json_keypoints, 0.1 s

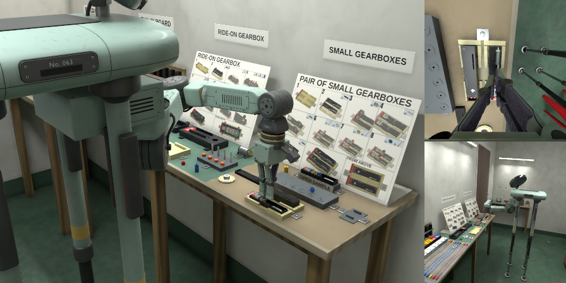R 538 -113 52, -5 0 -100, -100 -2 5, 2. Base. Camera -261 -836 628, 59 71 -37, 77 -64 -1
{"arm": {"points": [543.8, -112.6, 171.7, 548.4, -112.6, 51.3, 527.0, -113.1, 52.4]}, "base": [0.0, 0.0, 0.000]}

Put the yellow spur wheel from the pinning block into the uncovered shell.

{"arm": {"points": [544.6, -113.2, 168.7, 548.4, -113.3, 48.4, 528.5, -113.8, 49.4]}, "base": [0.0, 0.2, 0.000]}
